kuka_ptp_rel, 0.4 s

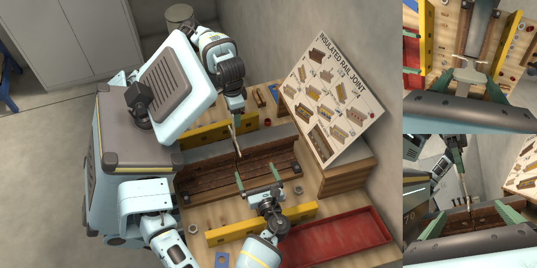R joints 98 76 -80 117 -3 49 -97, 418 -181 276, 0 100 0, 100 0 0, 110. L joints 147 13 -85 92 -58 99 -96, 405 -1 372, -1 -1 -100, -1 100 -1, 72. Torso joints 408. Base. Camera 216 -765 1316, 5 61 -79, 96 -24 -12

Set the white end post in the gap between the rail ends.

L: PTP_REL {A1 -0.45, A2 0.44, A3 -0.10, A4 2.17, A5 -0.65, A6 -0.80, A7 0.78}
L: GRIP(58.0)
